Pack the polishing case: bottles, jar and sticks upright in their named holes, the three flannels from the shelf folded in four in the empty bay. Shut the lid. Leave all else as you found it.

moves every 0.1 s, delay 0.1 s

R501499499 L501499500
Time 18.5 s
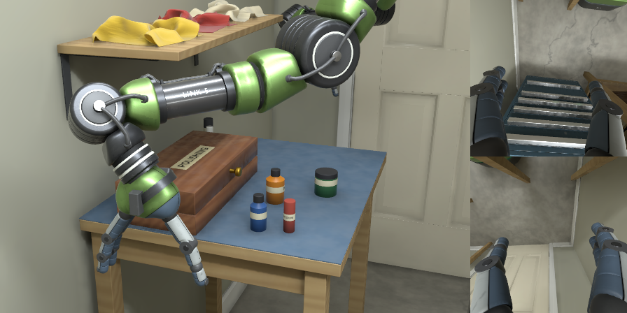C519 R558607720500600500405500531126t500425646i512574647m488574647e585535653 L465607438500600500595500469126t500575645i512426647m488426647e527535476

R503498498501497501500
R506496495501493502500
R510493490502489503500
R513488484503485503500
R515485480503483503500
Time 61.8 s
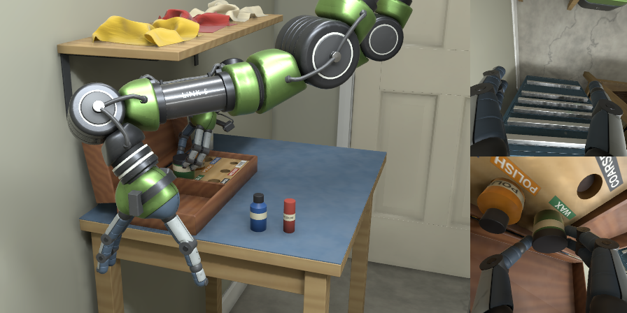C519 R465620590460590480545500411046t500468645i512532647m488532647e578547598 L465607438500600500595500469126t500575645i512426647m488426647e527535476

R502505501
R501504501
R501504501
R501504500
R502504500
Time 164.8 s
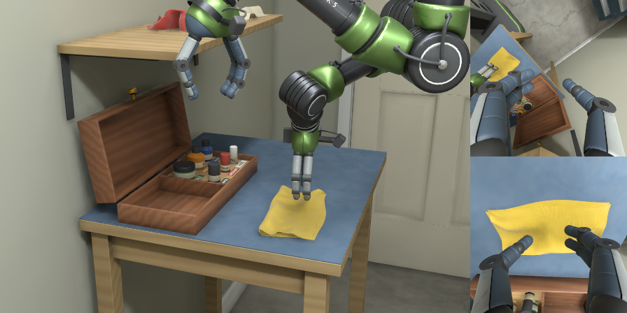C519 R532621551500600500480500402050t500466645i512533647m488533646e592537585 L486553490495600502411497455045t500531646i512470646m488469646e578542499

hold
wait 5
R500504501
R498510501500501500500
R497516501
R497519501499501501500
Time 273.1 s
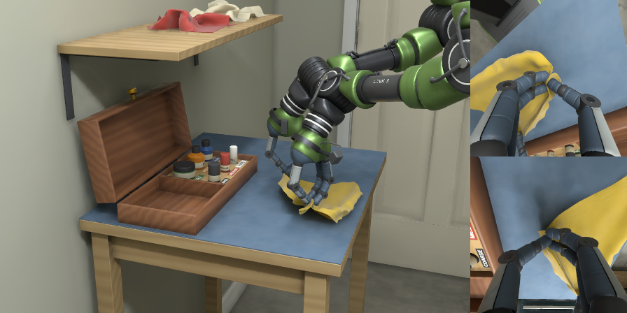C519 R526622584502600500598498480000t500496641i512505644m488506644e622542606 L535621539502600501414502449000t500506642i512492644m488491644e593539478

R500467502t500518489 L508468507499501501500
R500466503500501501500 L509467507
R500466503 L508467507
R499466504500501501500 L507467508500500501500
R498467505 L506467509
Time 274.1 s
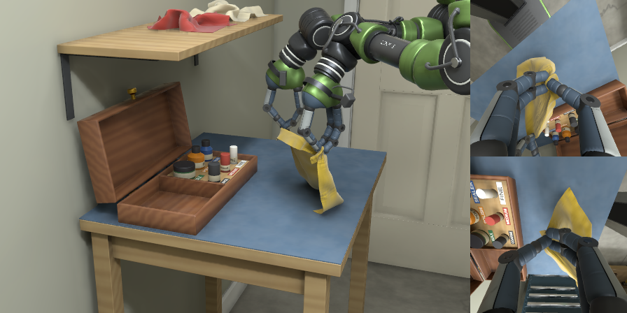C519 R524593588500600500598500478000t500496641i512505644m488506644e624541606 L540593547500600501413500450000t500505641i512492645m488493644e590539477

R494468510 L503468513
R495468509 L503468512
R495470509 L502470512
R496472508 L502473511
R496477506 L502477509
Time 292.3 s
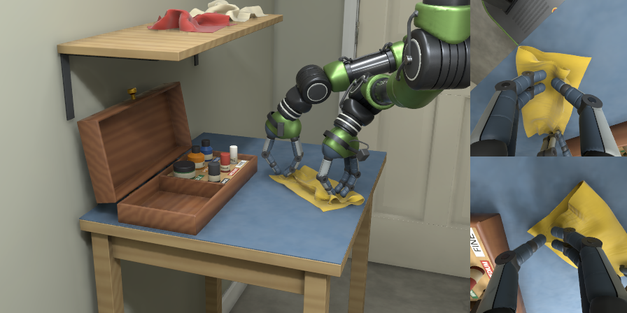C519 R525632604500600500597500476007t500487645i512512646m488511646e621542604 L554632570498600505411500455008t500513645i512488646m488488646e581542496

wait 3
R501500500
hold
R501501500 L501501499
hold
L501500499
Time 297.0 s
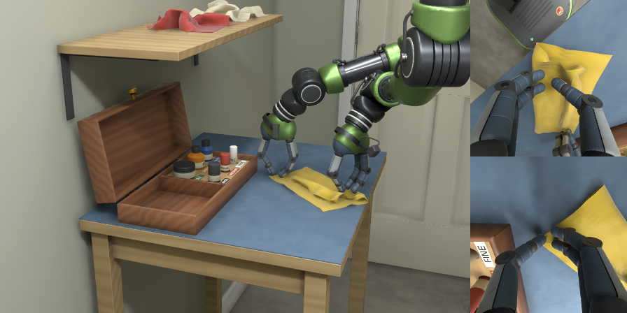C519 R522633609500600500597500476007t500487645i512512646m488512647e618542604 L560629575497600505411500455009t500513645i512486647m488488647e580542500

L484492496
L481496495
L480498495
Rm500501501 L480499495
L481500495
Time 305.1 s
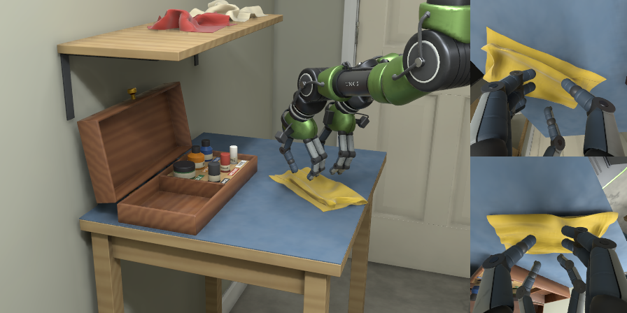C519 R553623592482598491551502414040t500471645i512528646m488528647e643536618 L536624584513599507430504571040t500529645i512472647m488472647e582542496

hold
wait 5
R501502499499503500500 L499502499
R501505498497506499500 L498505498499501501500
R501508497496509499500 L497508498498502502500
R501510497495511499500 L496511497498502503500
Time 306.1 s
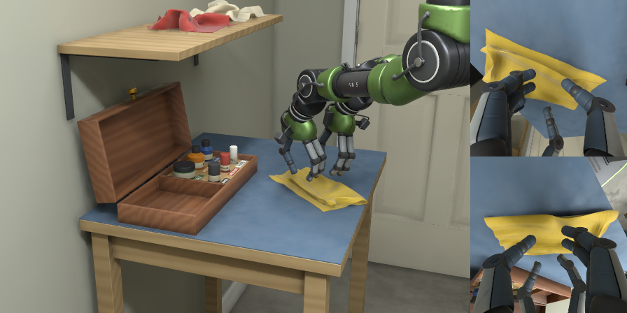C519 R553625591482598489546499411040t500471645i512528646m488528647e642537618 L535625583512599506431504572040t500529645i512472647m488472647e582542496

R501512497496510499500 L496512497
R500512497497507499500 L496513497499502502500
R500512498498504500500 L498513498
R501511499 L499512499
R501509500 L500510500
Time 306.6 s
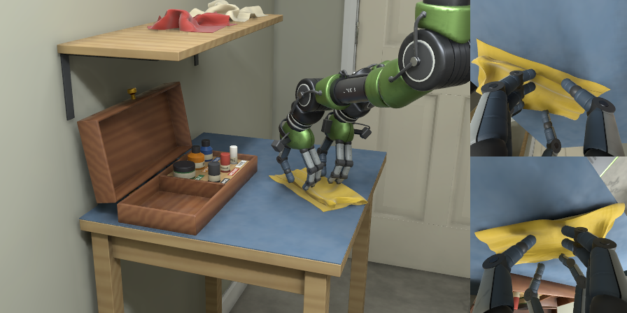C519 R553630591481597487537494407040t500471645i512528646m488528647e640538616 L534631582510599504432504574040t500529645i512472647m488472647e581542498

R501507499 L501507500
L501504500
L501502499
hold
hold
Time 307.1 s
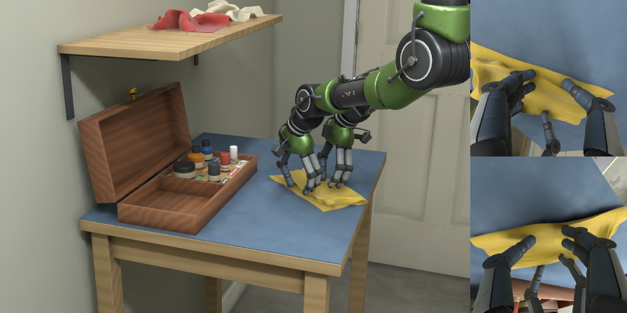C519 R553632591481597487537494407040t500471645i512528646m488528647e639538616 L534633582510599504432503574040t500529645i512472647m488472647e580542499

hold
R500500500 L501500500
R500501500 L501501500
R500502500 L501502500
R500502499 L501503499
R500502499 L501503499
R500502499
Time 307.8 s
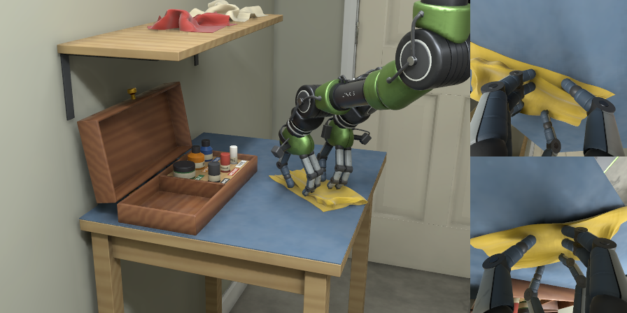C519 R553633590481597487537494407040t500471645i512528646m488528647e638538615 L534633583510599504432503574040t500529645i512472646m488472647e580542499

hold
Lt500500501
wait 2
Li500501500
Lt500501500
Rt500505500i500492500m500495500 Lt500495500i500508500m500508500
Rt500510500i500490500 L501502499i500511500m500510500
R501502500t500505500i500496500m500495500 Li500510500m500505500
Rt500505500i500495500m500495500 Lt500495500i500499500m500505500
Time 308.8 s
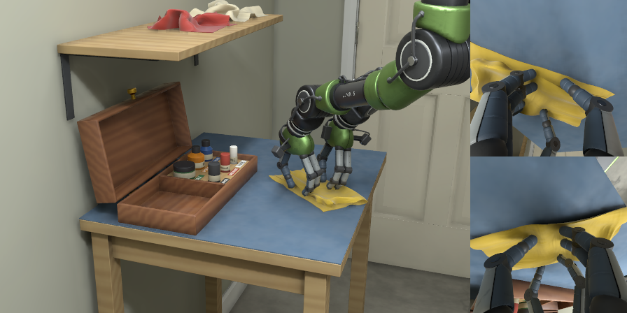C519 R553633590481597487537494407029t500477645i512522646m488524647e638538615 L534633582510599504432504574031t500525646i512474647m488478647e580542499

R500501500m500495500 L500501500t500499500i500502500m500501500
Rt500510497i500492498m500493498 Lt500489496i500510497m500509497
Rt500520492i500484495m500486495 Lt500479491i500519494m500517494
Rt500522490i500482493m500484493 L500502500t500475488i500523492m500520492
R501501500t500510496i500490497m500491497 Lt500485493i500515495m500514495
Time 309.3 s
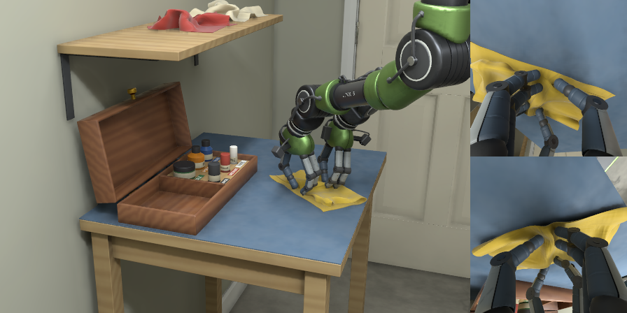C519 R553634590481597487537494407004t500491641i512513644m488512644e638538615 L534634583510599504432504574002t500508640i512487643m488491643e580542499

Rt500499502i500498500m500500501 L501501499t500515508i500491505m500488505
R501501499t500492505i500504503m500505503 L501501499t500517509
R501499499 L501499499
Rt500496503i500503502m500503502 Lt500507502
Rt500499501 Lt500507502i500494502m500497501
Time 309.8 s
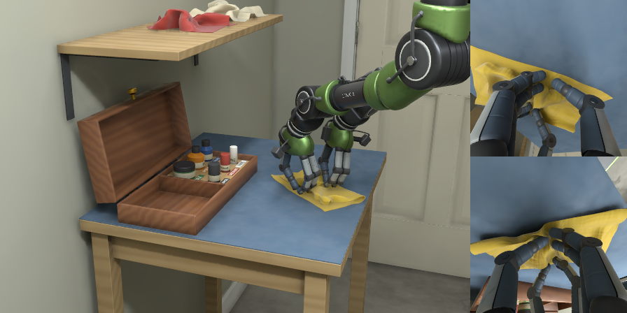C519 R553634590481597487537494407005t500489644i512510644m488513645e638538615 L534634583510599504432503574013t500515644i512486645m488484646e580542499

R500500500 L500501500i500494502
Rt500501500i500501501m500499500 Lt500505501m500499500
Li500494502
Lt500505501
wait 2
Rt500499500 Lt500504502
Ri500502501 Li500494502
Rm500501500 L501500499
Rt500499501 L501497499i500494501
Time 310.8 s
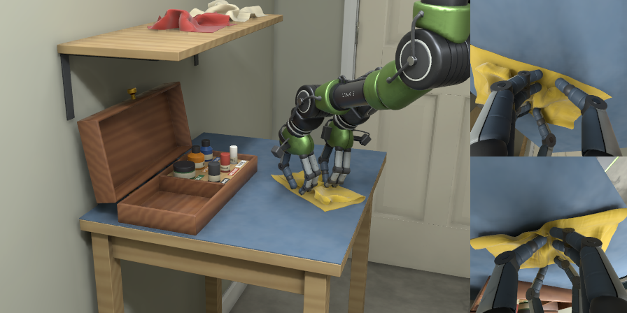C519 R553633590481597487537494407006t500488644i512510645m488513646e638538615 L534633583510599505432503574020t500519646i512482647m488482647e580542499

Rm500501501 L501493499499500499500
L500490500i500498500
Rt500499500 L500489500t500499499i500503499
Lt500497499i500504499
Lt500497499i500504499
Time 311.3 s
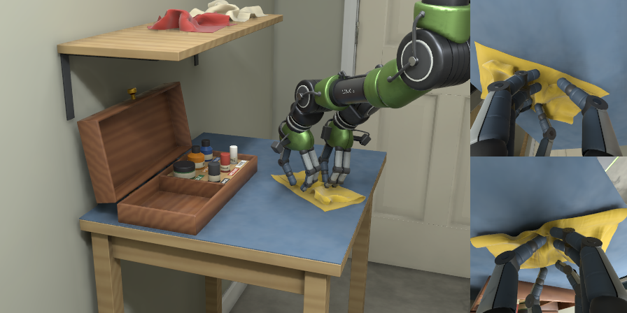C519 R553633591481597487537494407008t500487645i512510645m488514647e638538615 L534630583511599504433504574023t500521646i512480647m488482647e580542498

hold
hold
hold
R500501499
R500502499
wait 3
Rt500504499i500499501m500496499
R500501499t500513495i500492498m500489496
Rt500522489i500485494m500483492
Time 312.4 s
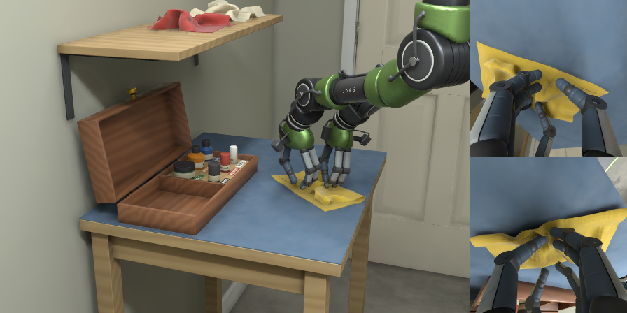C519 R553633590481597487537494407001t500491643i512509645m488510646e638538615 L534630583511599504433504574021t500520646i512482647m488482647e580542498

R500501500t500522487i500482492m500482491
Ri500482492
hold
R501501500
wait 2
R501499500 L501498499t500501500i500499500m500499500
R501496500 L501497499t500510500i500490500m500490500
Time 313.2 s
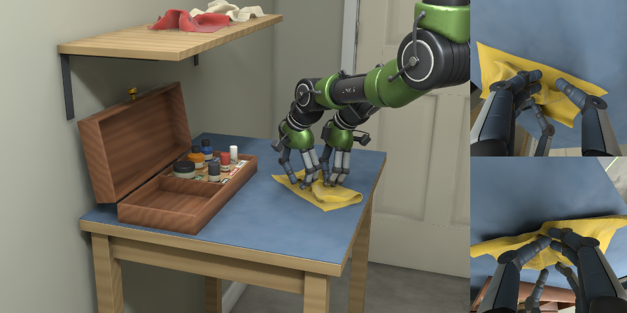C519 R553634590481597486537494407000t500495642i512507644m488508644e638538615 L534630583511599504433504574021t500520646i512482647m488482647e581542498

R501493500 L501495499t500515500i500485500m500485500
R500490500t500514493i500487495m500488495 L500493499
R500489500t500509496i500492497m500492497 L500492499i500493500
R500488499t500505498i500495498m500495498 L500492498
R501489499t500506498i500494498m500494498 L501493498
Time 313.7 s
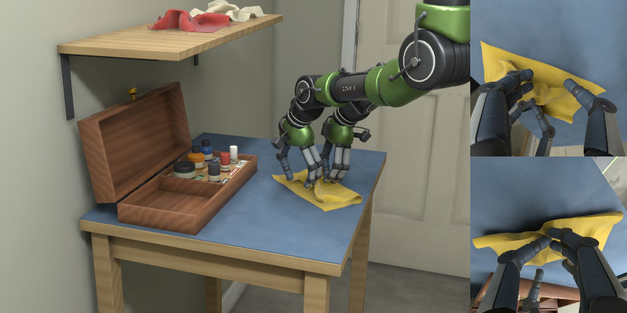C519 R552630591481597487537494407000t500495642i512507645m488508645e640538616 L534627582511599504433504574050t500534646i512468647m488467647e581542497

R501490499 L501494498
R501492500 L501495499
R501494500t500507497 L501496499
Ri500493497m500493497
hold
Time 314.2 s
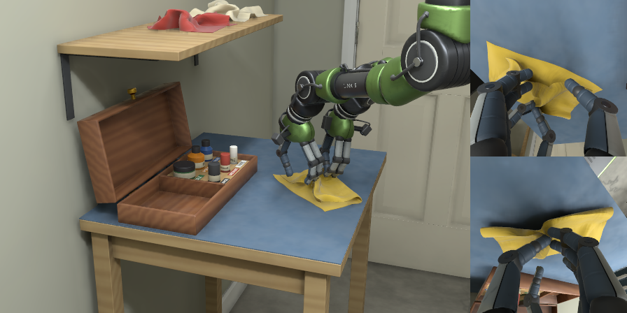C519 R553627590481597487537494407000t500495643i512507645m488508645e641537617 L534625582511599504433504574050t500535646i512467647m488467647e582542496

R500499499
hold
hold
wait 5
L500502500501499499500t500498500i500501500m500501500
L499504500502498498500t500492498i500506499m500506499
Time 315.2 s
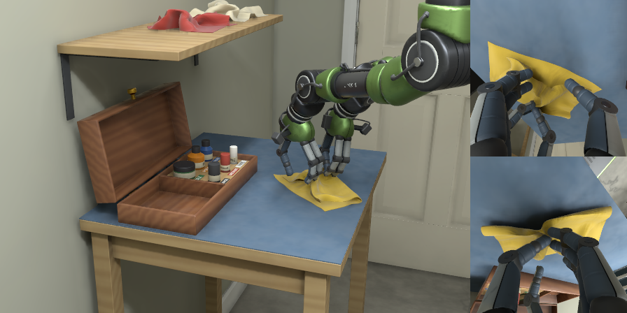C519 R552626590481597487537494407000t500495643i512507645m488508645e641537617 L534625582511599504432505574050t500534646i512467647m488467647e582542496

L498508499503497496500t500496500i500503500m500504500
L498510499503497496500t500492498i500506499m500506499
L499512499502498497500t500485496i500512497m500512497
L501511500502499498500t500502500i500499500m500499500
L502511501i500496501m500496501
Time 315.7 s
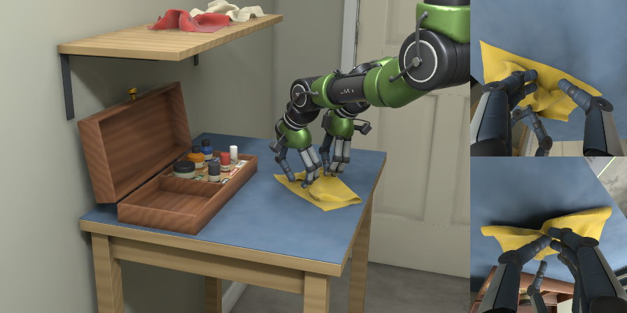C519 R552626590481597487537494407000t500495643i512507645m488508645e641537617 L533630582515598508430505571027t500521643i512477645m488477645e581542498

L502509501
L502508501
L502506500
L502504500
hold
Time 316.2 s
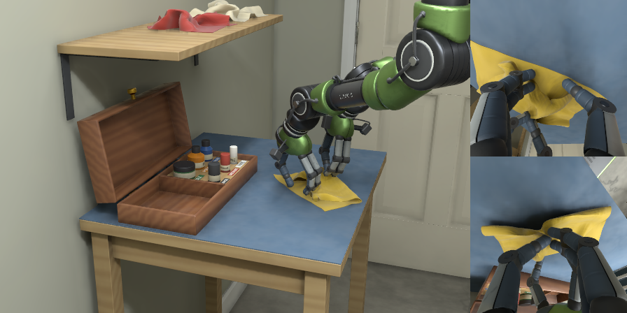C519 R552626590481597487537494407000t500495643i512507645m488508645e641537617 L534633582516598509430505571042t500530645i512471646m488471646e580542499

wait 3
L501501499
L501503499
L501504500
Lt500500501
hold
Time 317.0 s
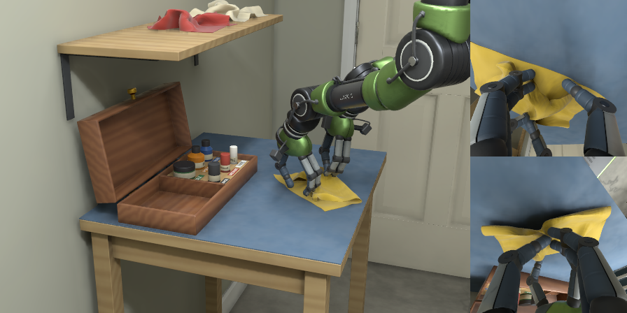C519 R553626590481597487537494407000t500495643i512507645m488508645e641537617 L534633583515598509430505571041t500529645i512471646m488471646e580542499

hold
hold
Lt500497501i500504500m500504500
L502503498t500491500i500512500m500511500
Lt500490498i500508499m500507499
L503503498t500478492i500516495m500515495
